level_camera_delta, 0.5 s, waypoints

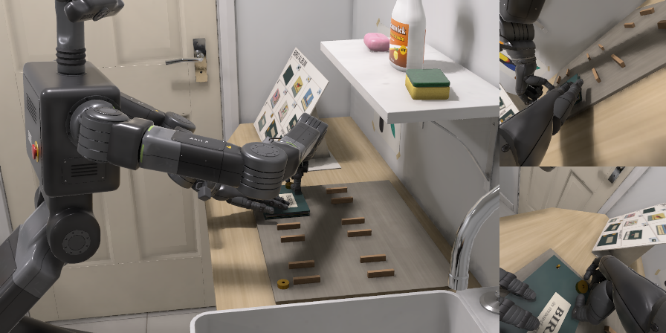R 86 756 1597, 0 100 0, -26 0 97, 18, tips 17 24 106, 17 70 108, 6 43 74, -10 40 65, -21 39 58. L -26 792 1455, 21 98 5, -95 22 -23, 30, tips 56 -104 74, 26 -144 97, 4 -154 101, -18 -145 97, -40 -123 85. Base. Camera 1560, -1 40 92, 100 3 0

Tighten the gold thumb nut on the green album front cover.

R499502503501386500500t500500500i500500500m500500500r500500501l500500502 L497510501498500508485t500501500i500500500m501526521r500500500l500500500 B500500500
